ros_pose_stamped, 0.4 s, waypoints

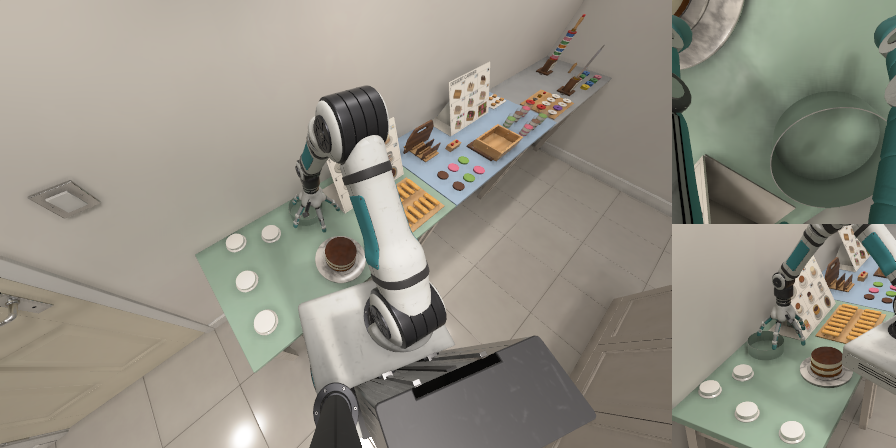R 572 78 104, -1 0 -100, 99 14 0, 158, tips 0 -102 139, 96 -31 140, 59 82 140, -59 82 140, -96 -31 140. Base. Camera 9 166 888, 51 -17 -84, -31 -95 0
pose: {position: {x: 0.5724, y: 0.0778, z: 0.1044}, orientation: {x: -0.657, y: -0.754, z: 0.001, w: 0.002}}
gripper: {position: 0.1581}
thumb: {thumb_x: 0.0000, thumb_y: -0.1021, thumb_z: 0.1393}
index: {index_x: 0.0964, index_y: -0.0314, index_z: 0.1399}
middle: {middle_x: 0.0595, middle_y: 0.0821, middle_z: 0.1395}
ring: {ring_x: -0.0595, ring_y: 0.0820, ring_z: 0.1398}
little: {little_x: -0.0963, little_y: -0.0311, little_z: 0.1397}
base: {forward: 0.0000, left: 0.0000, turn_left: 0.000}

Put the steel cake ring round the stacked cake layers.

pose: {position: {x: 0.6541, y: 0.0998, z: 0.0845}, orientation: {x: -0.649, y: -0.761, z: 0.001, w: -0.001}}
thumb: {thumb_x: 0.0000, thumb_y: -0.0989, thumb_z: 0.1410}
index: {index_x: 0.0928, index_y: -0.0302, index_z: 0.1415}
middle: {middle_x: 0.0577, middle_y: 0.0789, middle_z: 0.1411}
ring: {ring_x: -0.0569, ring_y: 0.0782, ring_z: 0.1419}
little: {little_x: -0.0926, little_y: -0.0304, little_z: 0.1417}
base: {forward: 0.0000, left: 0.0001, turn_left: 0.000}
